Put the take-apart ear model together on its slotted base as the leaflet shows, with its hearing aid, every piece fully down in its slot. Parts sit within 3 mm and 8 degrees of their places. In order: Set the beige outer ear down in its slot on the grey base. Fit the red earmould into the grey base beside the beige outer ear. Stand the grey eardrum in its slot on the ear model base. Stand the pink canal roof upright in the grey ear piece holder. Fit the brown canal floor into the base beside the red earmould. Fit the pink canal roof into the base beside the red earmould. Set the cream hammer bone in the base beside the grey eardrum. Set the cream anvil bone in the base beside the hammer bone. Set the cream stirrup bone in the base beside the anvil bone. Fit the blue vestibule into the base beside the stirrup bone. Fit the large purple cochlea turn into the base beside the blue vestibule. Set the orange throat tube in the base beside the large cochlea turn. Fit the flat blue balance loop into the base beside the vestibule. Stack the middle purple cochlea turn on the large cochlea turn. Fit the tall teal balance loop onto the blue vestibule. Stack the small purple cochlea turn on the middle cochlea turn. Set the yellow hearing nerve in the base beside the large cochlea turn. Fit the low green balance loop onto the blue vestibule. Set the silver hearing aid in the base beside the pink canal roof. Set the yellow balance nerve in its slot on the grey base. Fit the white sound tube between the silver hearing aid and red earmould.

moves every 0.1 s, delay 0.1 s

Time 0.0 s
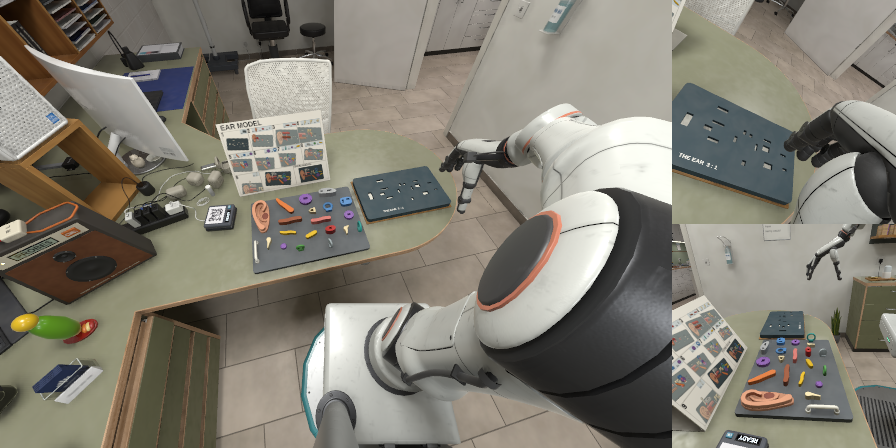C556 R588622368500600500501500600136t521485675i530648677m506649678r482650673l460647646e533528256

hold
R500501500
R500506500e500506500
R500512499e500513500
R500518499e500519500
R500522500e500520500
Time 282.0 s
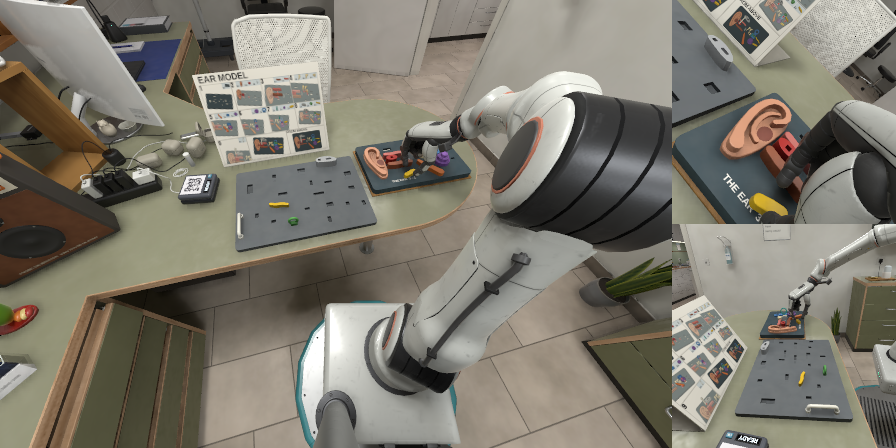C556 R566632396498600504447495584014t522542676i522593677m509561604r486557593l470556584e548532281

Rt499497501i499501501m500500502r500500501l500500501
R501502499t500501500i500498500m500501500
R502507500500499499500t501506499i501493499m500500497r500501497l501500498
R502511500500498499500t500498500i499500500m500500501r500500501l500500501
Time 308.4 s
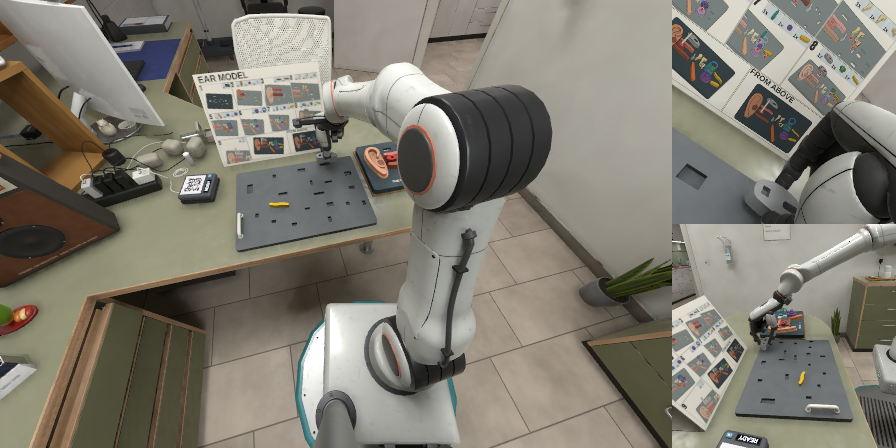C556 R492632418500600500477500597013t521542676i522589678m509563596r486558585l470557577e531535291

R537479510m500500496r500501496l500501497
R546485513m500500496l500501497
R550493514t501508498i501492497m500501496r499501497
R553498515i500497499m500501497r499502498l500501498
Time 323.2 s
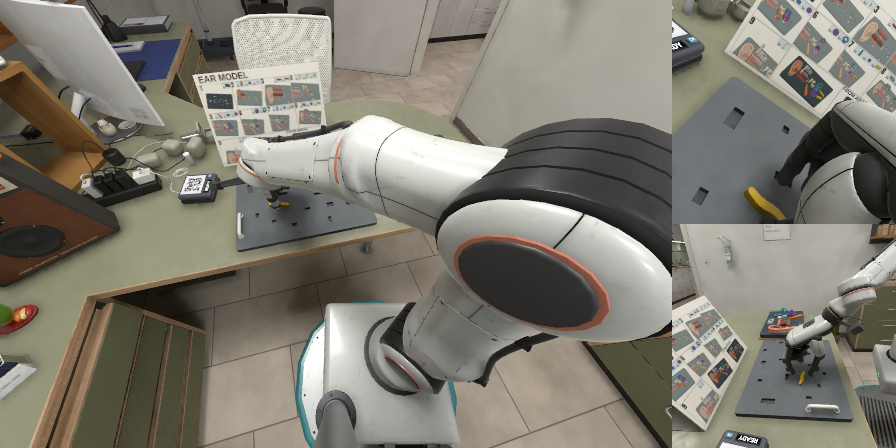C556 R454632364499600503482497598021t521537676i522597678m508562606r486557594l469555585e532525264

Rt500502500i500498500m500500499r500500499
Rt500499500i500499500
Rt500502500i500497500
Rt500504500l501500500
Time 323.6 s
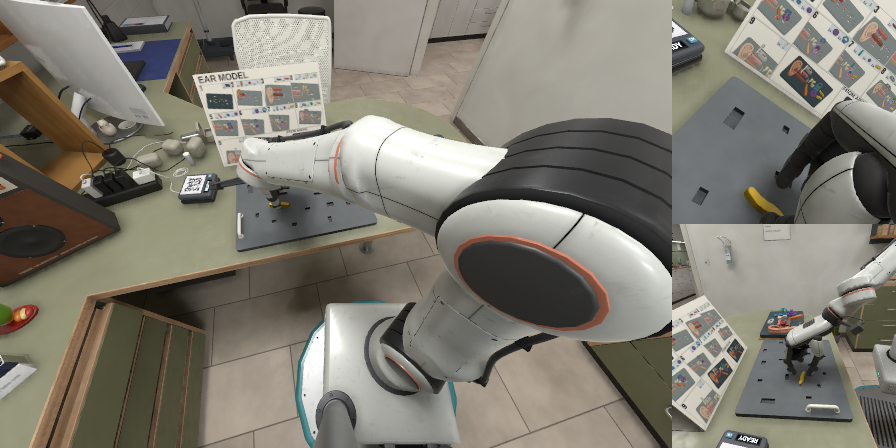C556 R454632364499600503482497598013t521542676i522591678m509562605r486557593l469555585e532525264

Ri500495500
hold
Rt500506498i501493498m500500498r500501498l500500498
Rt500502500i500499500m499500501r500500501l500500499
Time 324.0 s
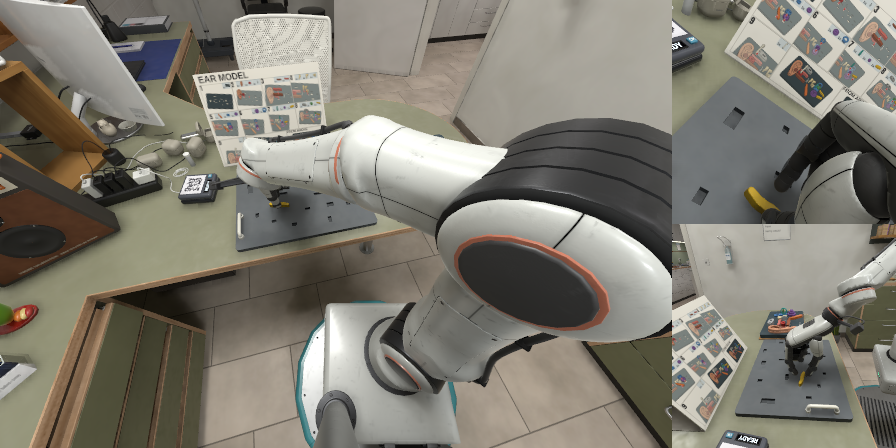C556 R454632364499600503482497598005t521547676i523585677m509562604r486557592l470555584e532525264

R501502499t500502499i501497499m499500500r499500500
R501506498t500505499i501494499m500500497r500501497l500501497
R501510498t500498500i500501500m500500501r500500501l500500501
R501510499500499500500t500501500i500499500m500500501r500501500l501500500
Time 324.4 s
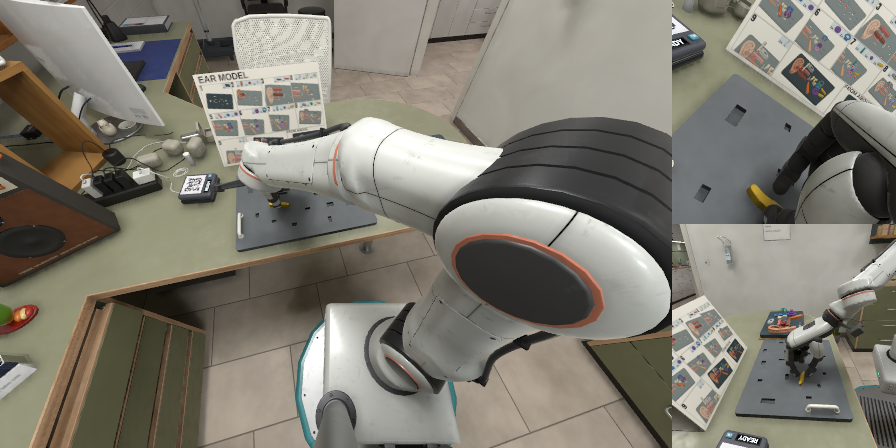C556 R454636363499600503482497598003t521548675i524583677m508561604r486557592l470556583e532525265

R501508500t500498502i500502502m500500503r500500503l501499502
R501505500t500501501i500499501r500500501
Rt500502501i500497501l500500501
Rt500505500i500495500
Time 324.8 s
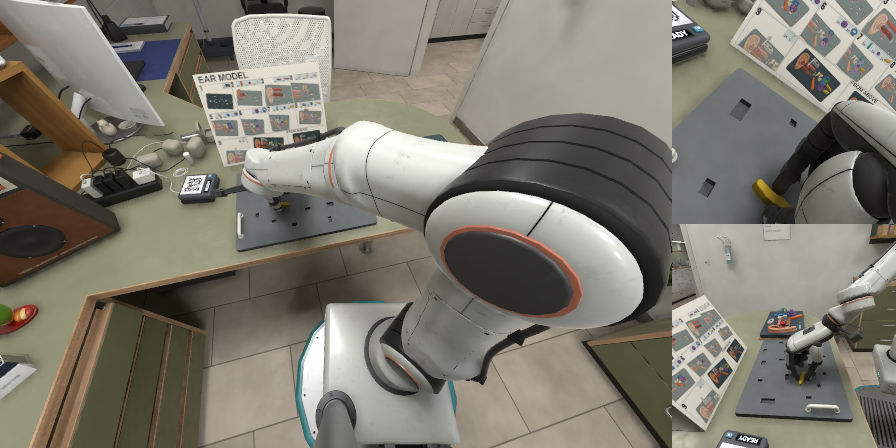C556 R454638363499600502481498598002t521548677i524583678m508561605r486557594l470555584e531525265

Rt500505500i500495500
Rt500501500i499497500
Rt500504499i500494498m501500499r500500499l500500499
Rt501509497i501490496m501500496r500500496l501500496
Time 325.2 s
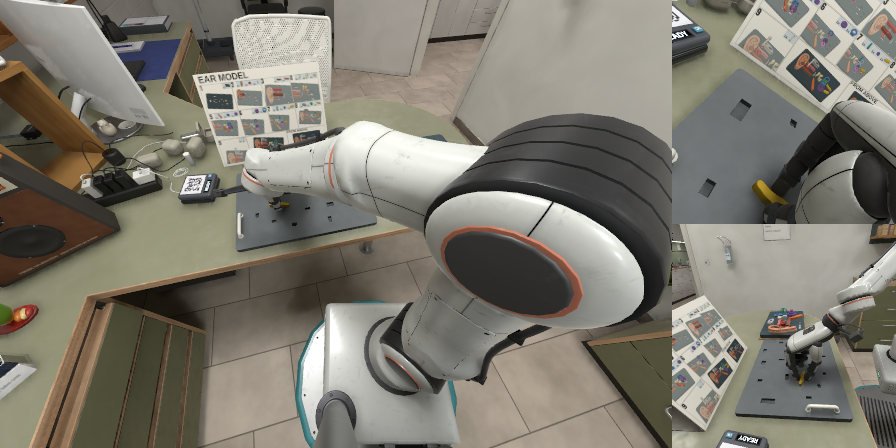C556 R454637363499600503481497598000t521550677i523579679m509562605r486557593l470555584e531525265

Rt501513496i502487495m500499495
R501498500m500500495r500500496l501501496
R501493500t501513496i502487496m500500495r500500496l501501496
R502486500m500500495r500500496
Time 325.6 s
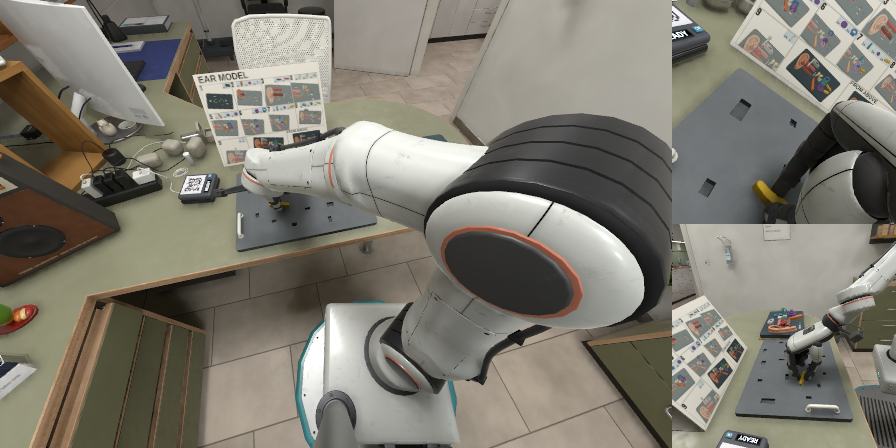C556 R454636364499600503481497598000t521551676i523579678m509562598r486557588l470556579e531525265

R503478500m500500496r500501496l500501497
R507471502m500500496r500501496l500501497
R515466506m500500496r500501496l500501497
R525466510m500500496r499501496l500501497
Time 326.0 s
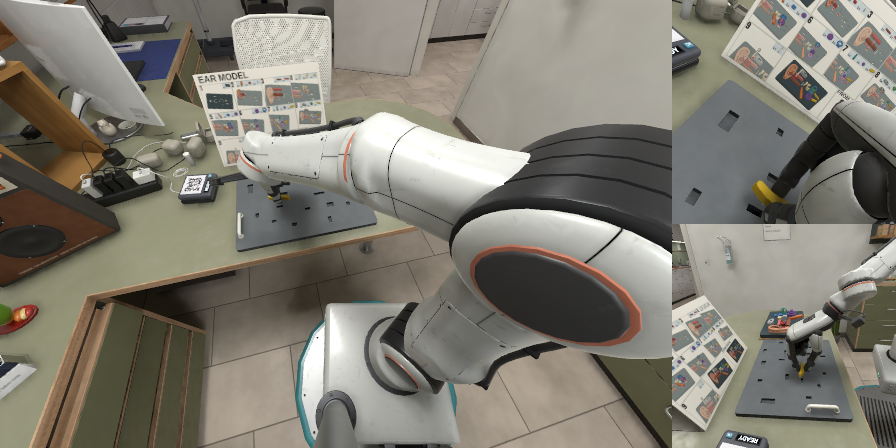C556 R459623365499600503481497598000t521551677i523579678m509562593r486558583l470558575e536524261

R535467515m500501496
R543471518r499502498l500501498
R547479519
R548486520m500501498r500502498l500501499
